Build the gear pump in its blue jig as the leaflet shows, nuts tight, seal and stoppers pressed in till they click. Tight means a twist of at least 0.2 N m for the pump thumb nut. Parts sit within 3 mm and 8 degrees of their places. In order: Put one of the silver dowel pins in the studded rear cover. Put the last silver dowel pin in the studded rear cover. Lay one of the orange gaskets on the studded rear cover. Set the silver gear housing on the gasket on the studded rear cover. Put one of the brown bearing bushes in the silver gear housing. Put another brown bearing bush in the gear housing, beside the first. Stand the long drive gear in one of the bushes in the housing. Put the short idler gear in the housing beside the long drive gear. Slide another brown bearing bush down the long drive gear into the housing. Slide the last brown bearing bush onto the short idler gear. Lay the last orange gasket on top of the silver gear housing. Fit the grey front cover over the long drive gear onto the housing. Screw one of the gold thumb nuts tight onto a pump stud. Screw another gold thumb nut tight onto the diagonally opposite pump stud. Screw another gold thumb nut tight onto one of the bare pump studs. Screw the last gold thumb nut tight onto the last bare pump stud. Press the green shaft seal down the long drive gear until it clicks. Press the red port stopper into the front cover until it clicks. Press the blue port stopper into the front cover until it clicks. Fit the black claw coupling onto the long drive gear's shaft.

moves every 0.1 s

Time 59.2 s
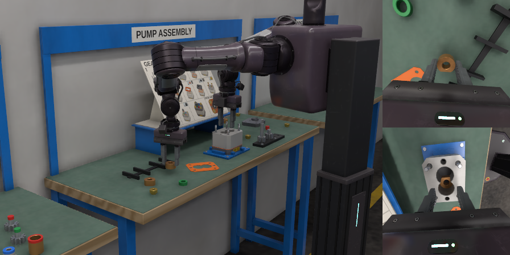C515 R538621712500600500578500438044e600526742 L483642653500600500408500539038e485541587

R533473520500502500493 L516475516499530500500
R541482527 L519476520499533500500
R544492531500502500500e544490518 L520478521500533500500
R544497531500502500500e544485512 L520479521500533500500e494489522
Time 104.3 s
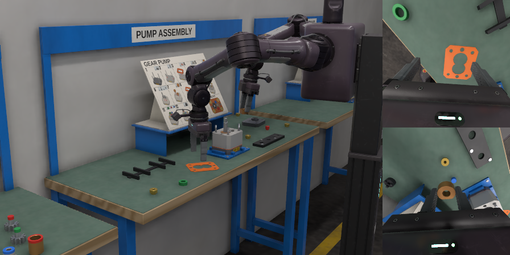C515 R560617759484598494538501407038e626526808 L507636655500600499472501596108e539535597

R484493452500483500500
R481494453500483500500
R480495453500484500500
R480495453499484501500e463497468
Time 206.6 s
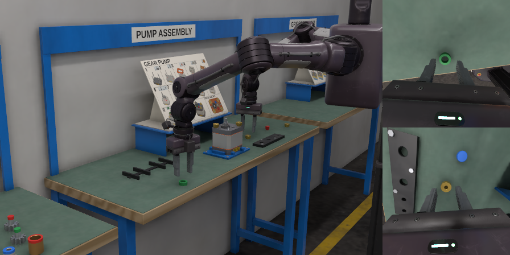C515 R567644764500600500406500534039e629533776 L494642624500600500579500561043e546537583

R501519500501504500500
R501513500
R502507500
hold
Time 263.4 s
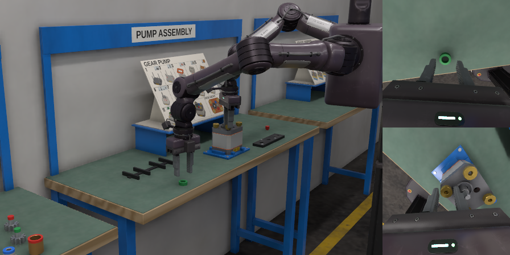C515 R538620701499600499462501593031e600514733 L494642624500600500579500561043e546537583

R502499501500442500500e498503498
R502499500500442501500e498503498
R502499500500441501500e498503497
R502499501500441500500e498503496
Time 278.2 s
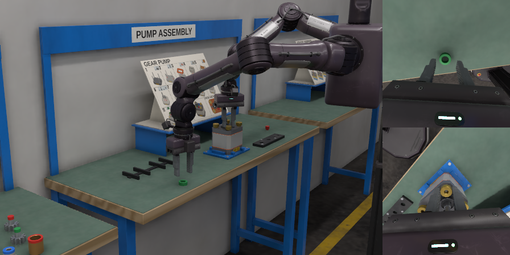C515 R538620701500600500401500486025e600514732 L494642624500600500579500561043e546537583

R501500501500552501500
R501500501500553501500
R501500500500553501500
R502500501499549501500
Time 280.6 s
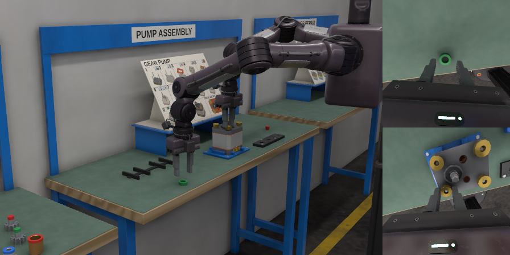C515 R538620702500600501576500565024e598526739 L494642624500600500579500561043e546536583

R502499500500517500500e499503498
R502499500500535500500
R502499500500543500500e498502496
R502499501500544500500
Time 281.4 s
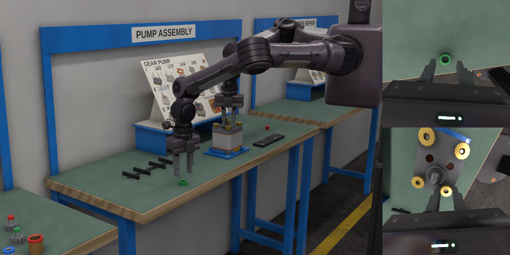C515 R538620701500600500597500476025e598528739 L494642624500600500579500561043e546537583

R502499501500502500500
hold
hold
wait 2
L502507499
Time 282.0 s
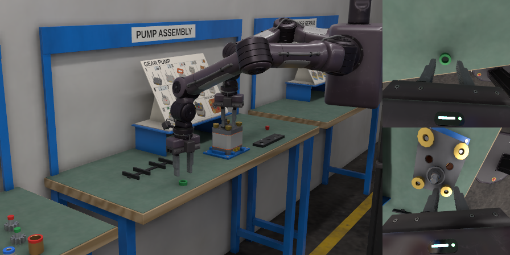C515 R538620702500600501597500475030e598528739 L494642624500600500579500561043e546537583

L502515497500501500500
L502516497
L501512500
L502506500
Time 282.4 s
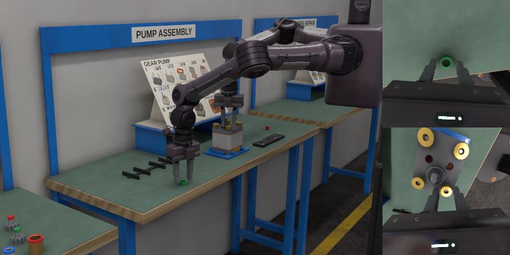C515 R538620701500600501597500475030e598528739 L494648623500600500580499560043e545540584

L502501501500500501500
hold
L502498500500500500474
hold
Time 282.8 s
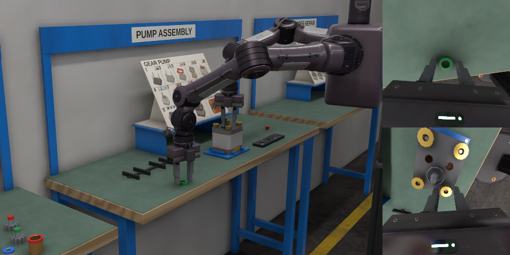C515 R538620702500600501597500475030e598528739 L494649623500600500580500560043e545540584

hold
L501499501
hold
hold
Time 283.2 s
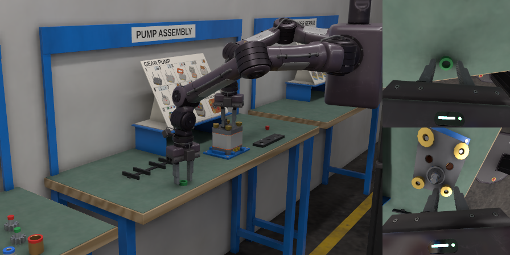C515 R538620702500600501597500475030e598528739 L494649623500600500580500560043e545540584

hold
hold
hold
hold
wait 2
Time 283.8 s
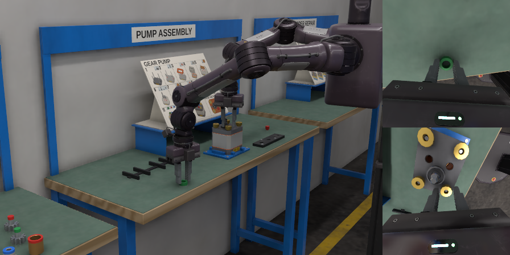C515 R538620702500600501597500475030e598528739 L494649623500600500580500560028e545540584

R502487502500502500500e502485496 L503489502
R504475505500504500500e505477499 L504478506500499501500
R511469516500508501500e511474510 L509470516500498501500
R518472528499512500500e518476522 L514468526499497500500
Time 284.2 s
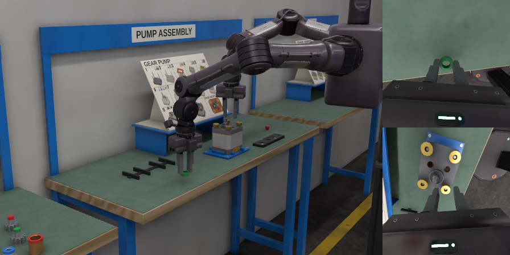C515 R541610706500600501594500466030e601519742 L496640628499600501579500562028e546536582

R522481539499513500500e521484530 L517468533499497499500
R525493544500513500500 L517469537500497499500
R525500545500514500500 L517469536500497500500
R525504544500514499503 L517469535500496500500
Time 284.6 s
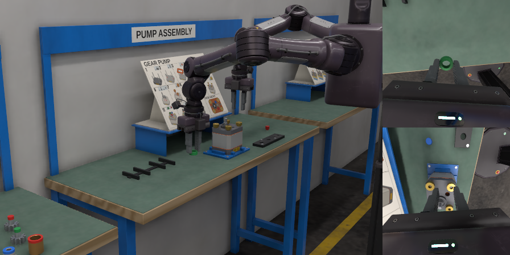C515 R551608725500600500585500447030e613515757 L503626643499600500576501565028e545531586

R525508542500513499500 L518469535500496500500e496485518
R525512542500513500500 L518469535500497500500e496480524
R524515543500514500500 L518469536500497500500e497479526
R524516543500514500500 L519470537500497499500e499476528
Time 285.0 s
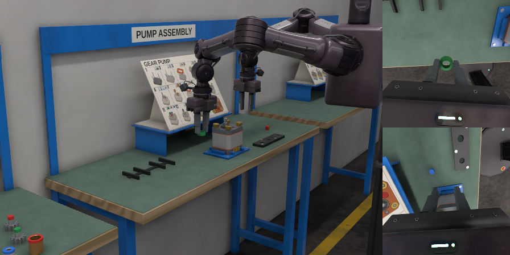C515 R562613743500600500572500431033e625519770 L511613659499600500572500570028e544523594

R524516542500513500500 L519475538500497499500e499480531
R524517541500513500500e525508517 L520481541500497500500e499484534
R524518541500513500500 L521491543500497500500e500487538
R523517541501513500500 L521498544500497500500
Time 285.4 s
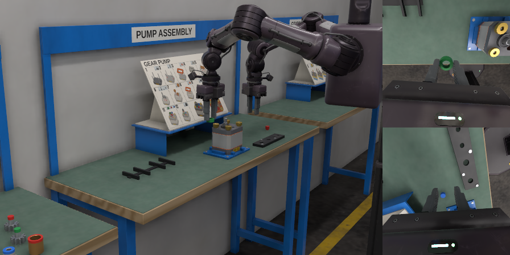C515 R572621761500600499557500418033e637522778 L520606677500600500569500573028e544515608

R523518540500514500500 L521501544501496500500
R523518541500514500500 L521503544501496500500
R523517540500513500500 L521504543500497500500
R523517540501513500500 L521503542500497500500
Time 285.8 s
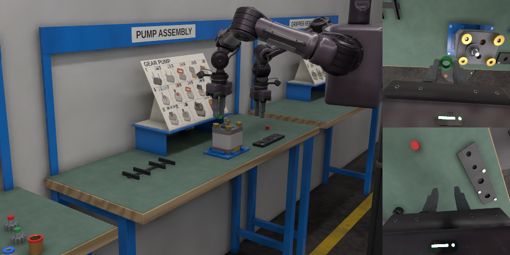C515 R582629779500600499539499408033e649528783 L529608697500600499565500576028e545517625

R523517540501513500500 L519502537501497500500
R522517539500513500500 L516502531501498500500
R521516535500513500500 L512501523501498500500e510497527
R518513531501511500500 L509501516e510493521
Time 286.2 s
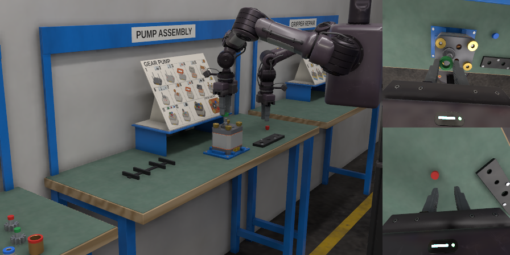C515 R592637796500600499520499402033e657533786 L535609710500600500562500579028e548518638

R514510525501508501500e507512502 L504500508
R510507517501506501500e507514502
R507504509501504500500
L501499497
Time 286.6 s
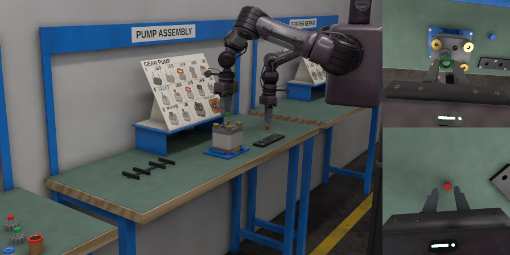C515 R596640803499600500513500401033e661537786 L536609711500600500562500579028e550517640

R500498499500500500500
hold
hold
R501499498
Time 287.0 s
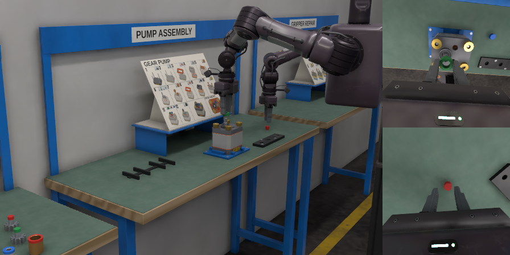C515 R596640803499600500513500401033e661537786 L536609711500600500562500579028e550517640

hold
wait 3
R500499498 L500499498
R499498497 L500500497
R499498497
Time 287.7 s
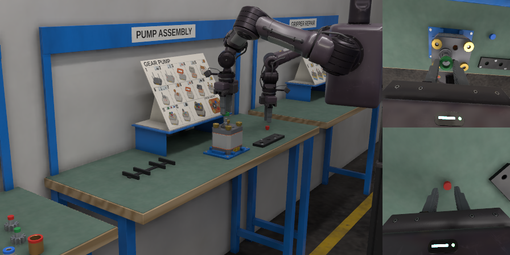C515 R595640803499600500513500401033e661537786 L536609711500600500562500579028e549517640

L500500497
hold
hold
L501503498
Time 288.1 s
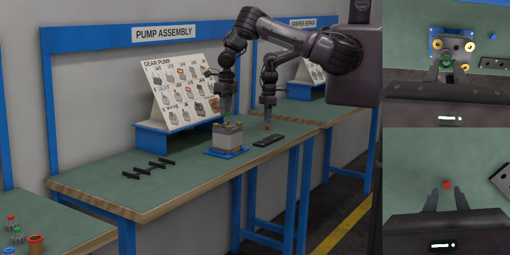C515 R595640803499600500513500401033e660537786 L536609711500600500562500579028e549517640

L502507498
L501508498
L501507499
L501507499
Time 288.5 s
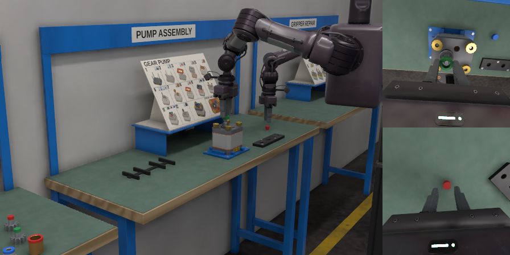C515 R595640803499600500513500401033e660537786 L536613711500600500562500579028e549518640

L501509498500500501500
L501508498
L501507499
L500507499
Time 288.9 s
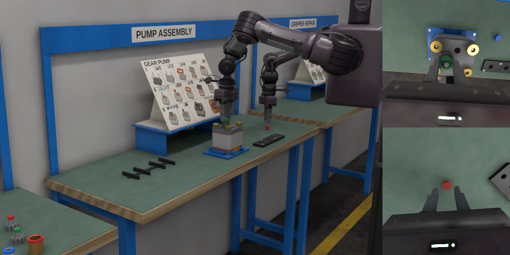C515 R595640803499600500513500401033e660537786 L536616711499600500562500579028e549520641

L500507498
L501507498
L501506498
hold
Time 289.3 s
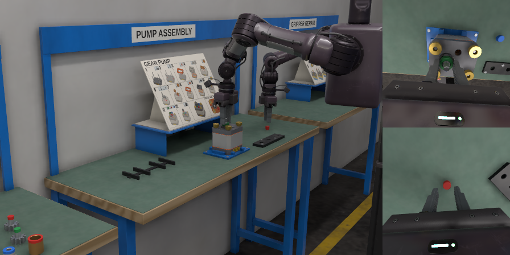C515 R595640803499600500513500401033e660537786 L536620711500600500562500579028e548522641

hold
hold
L501503498
L501507498
L500510498
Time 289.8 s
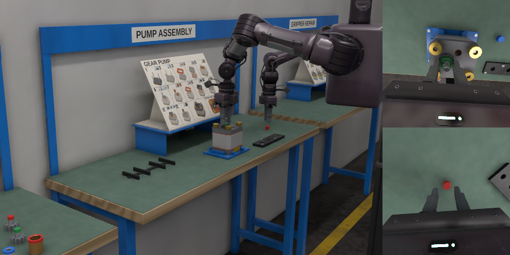C515 R595640803499600500513500401033e660537786 L536620711499600501562500579028e548523641

L500513498
hold
L501512498
hold
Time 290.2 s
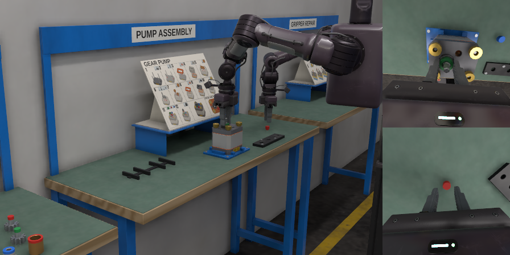C515 R595640803499600500513500401033e660537786 L536621711499600501562500579029e548523642

hold
L501506498
L501503498
L501500498
L501497498
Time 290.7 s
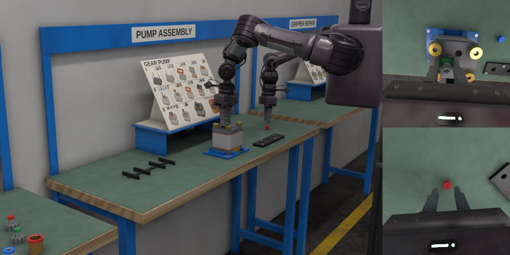C515 R595640803499600500513500401033e660537786 L536621711499600500562500579028e548523642

L501496498
hold
hold
L501499498
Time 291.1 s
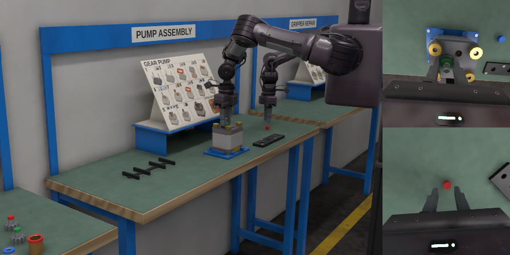C515 R595640803499600500513500401033e661537786 L536621711500600500562500579028e548523641

hold
hold
hold
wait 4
R502508497 L501499498500500500510
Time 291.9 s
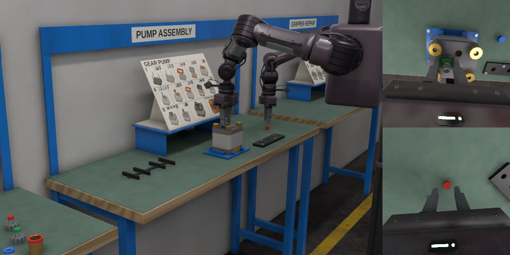C515 R595640803499600500513500401033e660537786 L536621711499600500562500579028e548523641

R502516496 L501499498500500500508
R502517497
R501512498
R501506498
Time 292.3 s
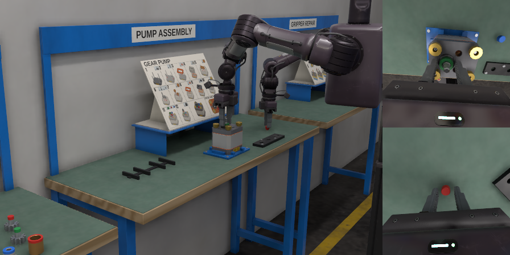C515 R595647802500600500513500401033e659540786 L536621711499600500562500579038e548523641

R501501499
hold
R501499499500501499475
hold
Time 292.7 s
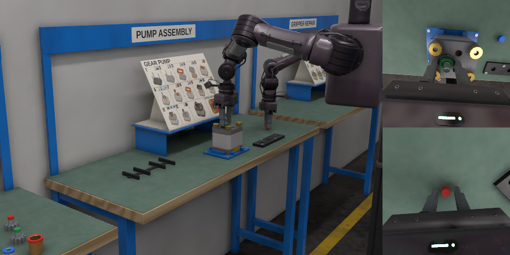C515 R596647802500600500512500401033e658540786 L536621711499600500562500579036e548523641

hold
hold
hold
hold
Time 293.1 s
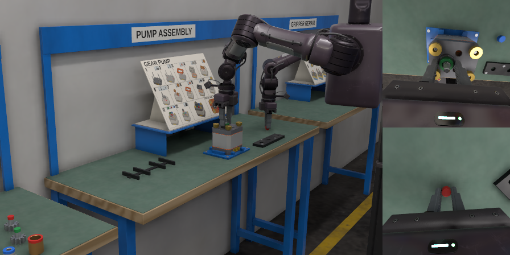C515 R596647802500600500512500401019e658540786 L536621711500600500562500579036e548523641

hold
hold
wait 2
R499488496 L503489493500502500500
R496477491 L507479485500506500500
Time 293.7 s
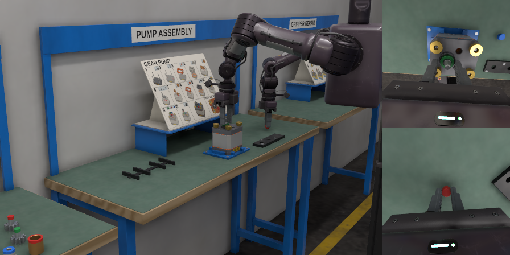C515 R595644801500600500512500401018e659539786 L537618709500600500564500577036e548522640

R490471480 L514480472500510500500
R485470468 L520489460500513500500
R481471461e484489497 L522494455500515500500
R479472460e481487496 L523495454500516500497
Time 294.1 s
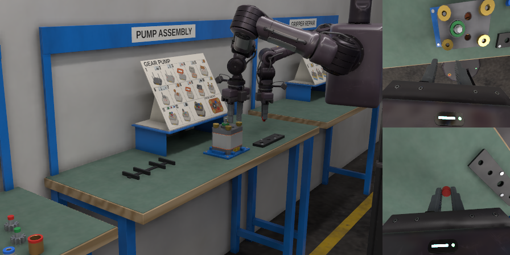C515 R588632788500600500512500401018e657535786 L545613692499600501578500562036e545516625

R479473461 L523498455500516500500
R480473460 L523502455499515499500
R479472460e474482491 L523507456499515499500
R479473460e471478488 L523513457499515500497
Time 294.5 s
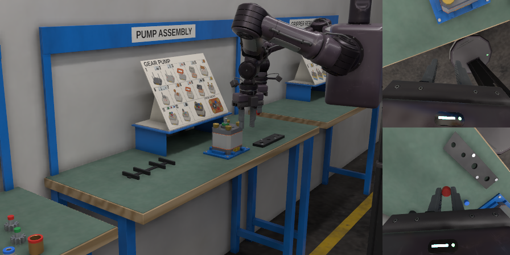C515 R578620771500600500512500401018e648529783 L554615673499600500591500542036e545514608

R479474459e471475485 L522517457500515500500
R479477458e471480484 L521518458500515500497e503506471
R477481457e468483481 L520516461500514500500e503510473
R477488455e465485477 L518514467500513500500e502518473
